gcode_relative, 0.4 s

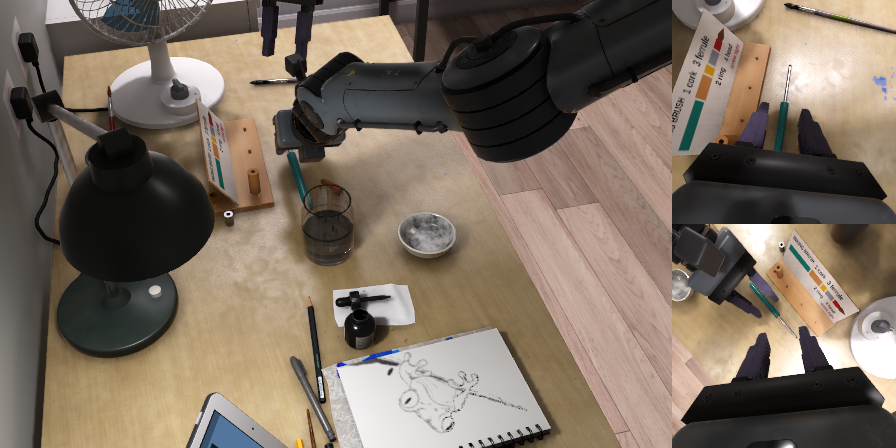R 332 -360 173, 28 30 -91, 73 -68 0, 42. L 356 -274 60, -4 -65 -76, -97 21 -12, 42. Base. Camera 690 576 799, -30 -64 -71, -90 44 -1

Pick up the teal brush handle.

T1 G91 G1 X0.2 Y0.1 Z-1.0
T2 G91 G1 X-0.6 Y-9.5 Z-29.6 A0.0 B0.0 C0.0 S28.3
